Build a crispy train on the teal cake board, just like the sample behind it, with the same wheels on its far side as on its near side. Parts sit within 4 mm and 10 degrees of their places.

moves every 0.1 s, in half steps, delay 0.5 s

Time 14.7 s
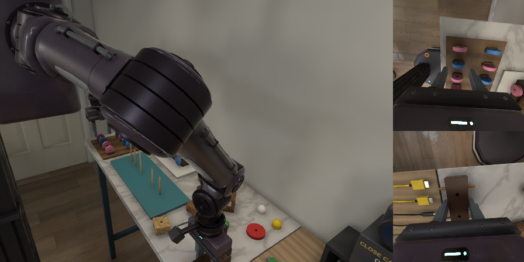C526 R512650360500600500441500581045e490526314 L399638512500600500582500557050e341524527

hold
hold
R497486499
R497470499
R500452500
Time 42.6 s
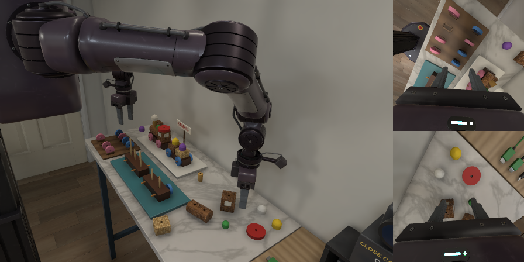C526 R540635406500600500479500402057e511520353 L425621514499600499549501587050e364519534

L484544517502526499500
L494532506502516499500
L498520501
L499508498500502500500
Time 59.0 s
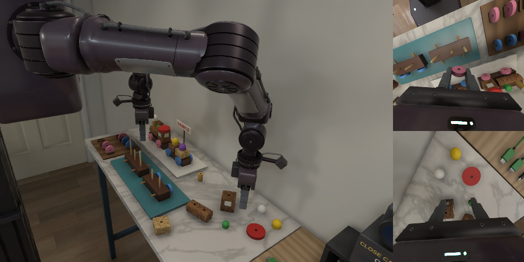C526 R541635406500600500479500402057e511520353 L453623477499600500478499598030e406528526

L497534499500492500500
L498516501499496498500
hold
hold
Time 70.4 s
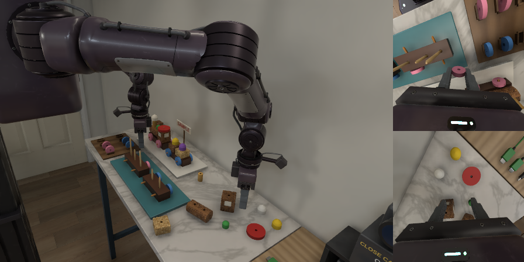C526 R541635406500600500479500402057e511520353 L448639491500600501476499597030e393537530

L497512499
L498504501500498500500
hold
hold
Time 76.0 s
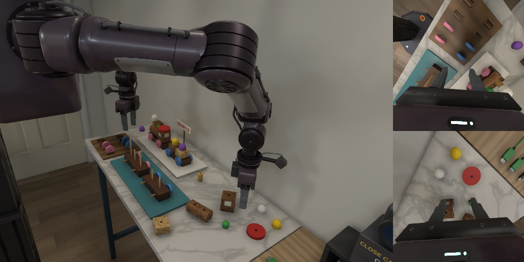C526 R540635406500600500479500402057e511520353 L431625505500600499537501593050e370526534

L491518511499536498500
L492516507500528500500
L496516501500516500500
L497510499500508500500
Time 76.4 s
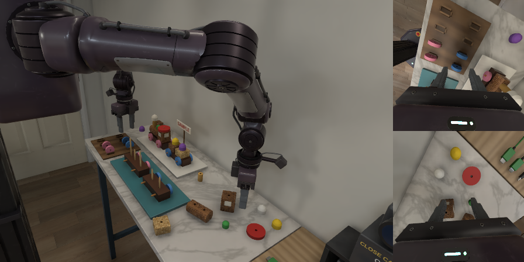C526 R540635406500600500479500402057e511520353 L426631512499600499562501579050e365527534

L497504499
hold
hold
hold
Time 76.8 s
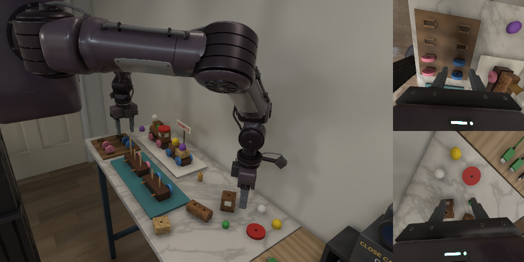C526 R540635406500600499479500402057e511521353 L424636516499600500579501561050e364527534

L500512500501500497497
L503524501501500497496
L502534499
L499538498
L499536498500500500497
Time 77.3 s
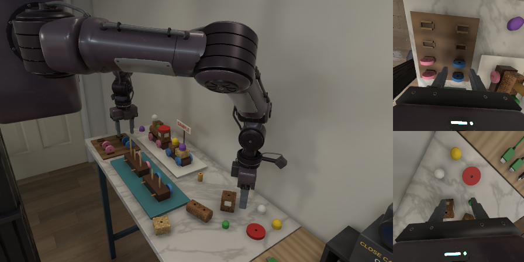C526 R541635406500600500479500402057e511521353 L424638515499600500582501558050e365527534

L497528499
L497514499499500498497
L497504499
L499498498500500500497
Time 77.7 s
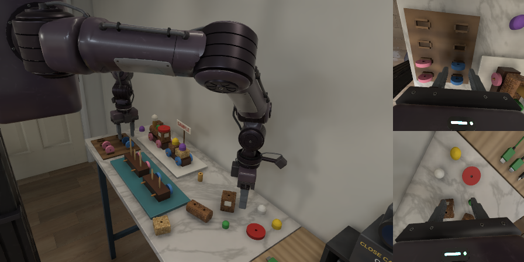C526 R540635406500600500479500402057e511520353 L425643516500600500582500558046e367530534

hold
L500498500502500499497
hold
hold
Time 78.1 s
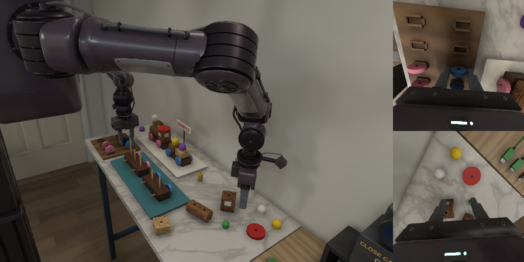C526 R541635406500600499479499402057e511521353 L425649516500600500582500558040e369532533

L497498499500500500497
hold
hold
L498500501500500500497
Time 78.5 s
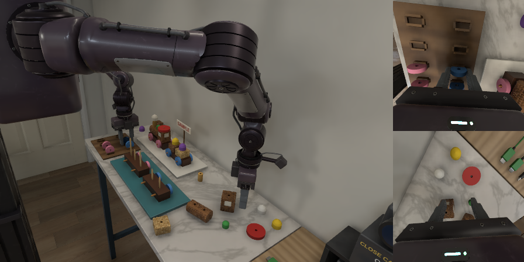C526 R541635406500600500479500402057e511520353 L425649516500600500582500558036e369532533

hold
hold
hold
L497486499
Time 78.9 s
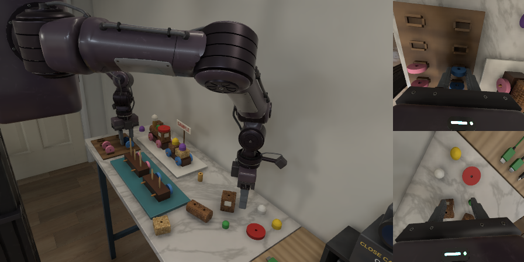C526 R540635406500600500479500402057e511521353 L425649516500600500582500558033e369532533

L497470499
L499452498
L499440496500502500500
L500434494500512500500e486472502
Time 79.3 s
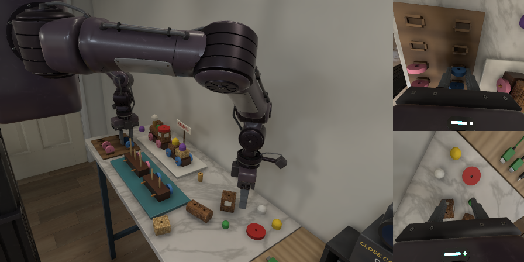C526 R541635406500600500479500402057e511521353 L425649516500600500582500558031e369532533

Re501506502 L502436487500522500500e494472502
L508436472500530500500e505476503
L514438456500536500500
L523446439500538500500
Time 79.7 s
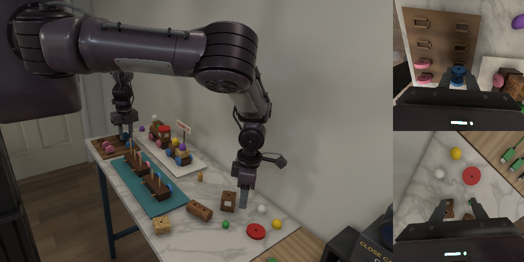C526 R540635406500600499479499402057e511521353 L425642516500600500582500558031e366530533

L528456427501536502500
L532468415501536502500
L536478405498536501500e596498493
L536488401498534501500e605496488
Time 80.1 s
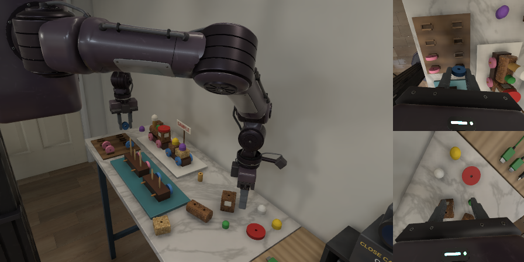C526 R540635406500600499479499402057e511521353 L426627511501600500591499542031e364524534

L536494401500532500500e612500478
L536502399500530500500e622492462
L536508399500530500500e618496455
L536512401499530498500e606510444
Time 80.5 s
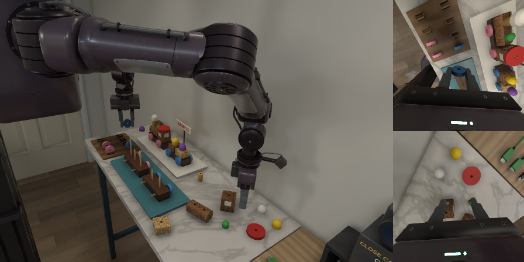C526 R540635406500600499479499402057e511521353 L433619494500600500599500514031e375522534

L534516401499530498500e598516436
L535520403500530500500
L534524406500530500500
L534528406497532499500
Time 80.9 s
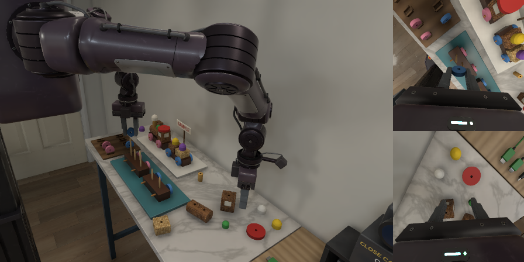C526 R541635406500600500479500402057e511521353 L442618472500600500599500490031e400521529

L534530406497532499500
L531536411500534500500
L528540416500536500500
L526542427499536498500
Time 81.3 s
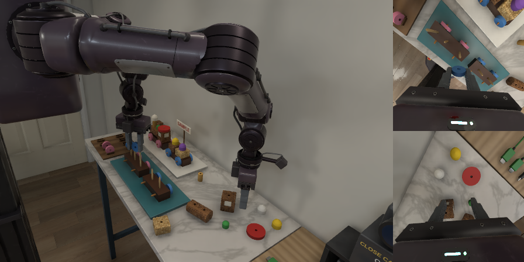C526 R541635406500600500479500402057e511521353 L451622451500600501594500467031e423524515

L523542440499536498500
L514542458499536498500e512526450
L508540472499532498500e503532468
L503532489499522498500e499526482
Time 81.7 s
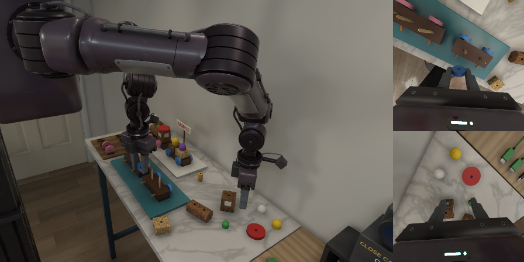C526 R541635406500600500479500402057e511521353 L458630430499600500583501444031e437531497

L499522496499512498500
L497512499
hold
hold
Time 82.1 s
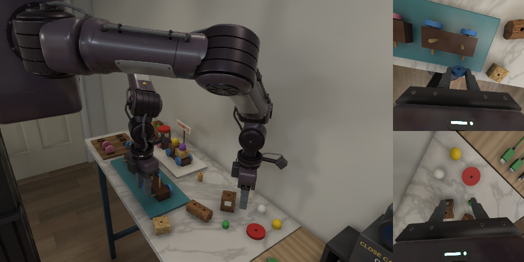C526 R541635406500600500479500402057e511521353 L463640418500600500564500423031e443536481

L499506504
L502514506e493518504
L502516508e491524505
L504512507e492520502
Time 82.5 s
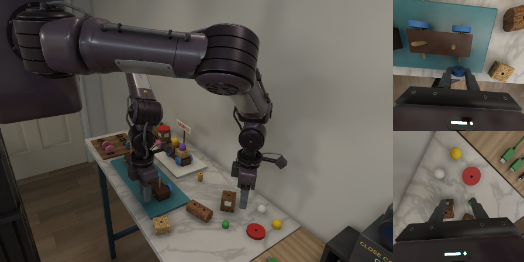C526 R541635406500600500479500402057e511521353 L464645417500600500558500418031e443540478

L506506506
L506502506
L507500510
L509498510
L509498508
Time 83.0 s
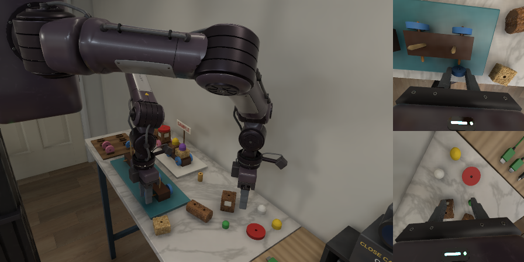C526 R541635406500600500479500402057e511521353 L465647418500600500558500418031e442543479

L507498508
L504498505
hold
hold
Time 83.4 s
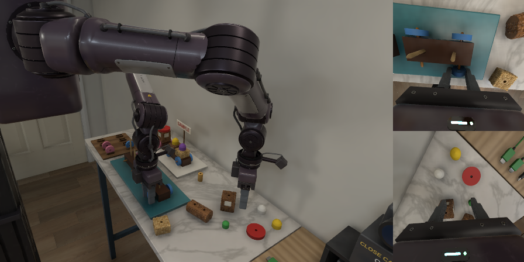C526 R541635406500600500479500402057e511521353 L467648419500600500558500418031e441544480

hold
L496500501500500500519
hold
L498498501
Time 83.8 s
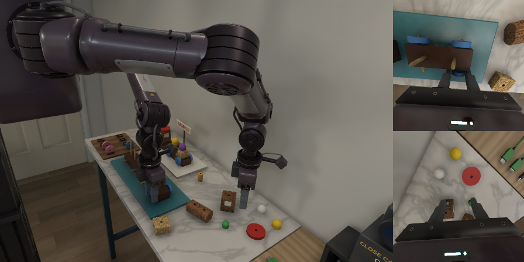C526 R541635406500600500479500402057e511521353 L469648421500600500558500418031e441544480

hold
hold
hold
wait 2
L496492501
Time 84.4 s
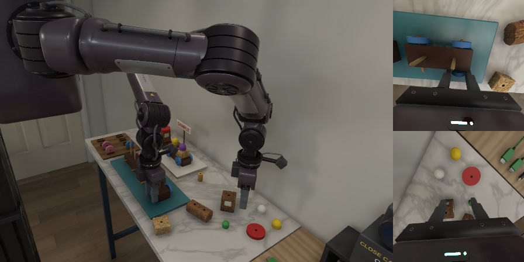C526 R541635406500600500479500402057e511521353 L469648421500600500558500418035e441544480

L496478499
L496464499499498503500
L493454498
L493452504500490500500
L491456511500476500500
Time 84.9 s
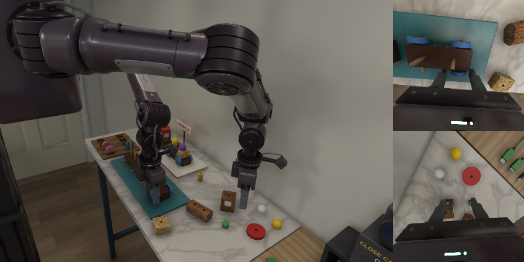C526 R541635406500600500479500402057e511521353 L469648421500600500558500418050e441544480

L487460525500468500500
L481462539500464500500e492472540
L475464554502464499500e488458550
L468464566500464500500e478456559
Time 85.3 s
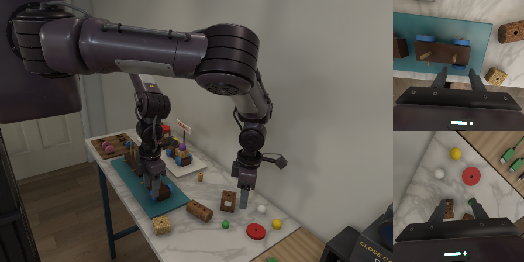C526 R541635406500600500479500402057e511521353 L468640421499600499559500419050e441541482

L463466576500462500500e467452571
L459470586501462502500
L457472593501464502500
L457476597500464500500
